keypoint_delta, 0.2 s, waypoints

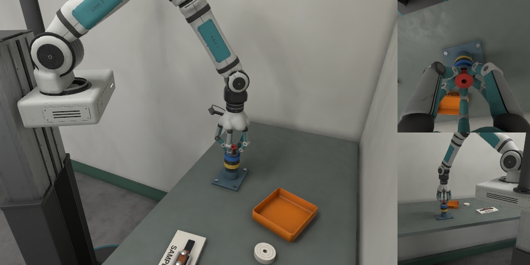R 117 517 864, 0 100 0, 100 0 -8, 29, tips 0 -22 145, 22 -7 145, 13 18 145, -12 18 145, -21 -7 145. Base. Camera 1501, 0 47 89, 100 1 0

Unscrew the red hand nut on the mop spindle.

R499496500517501483485500517t500523486i468511476m480473477r517474479l530508479 B501500500
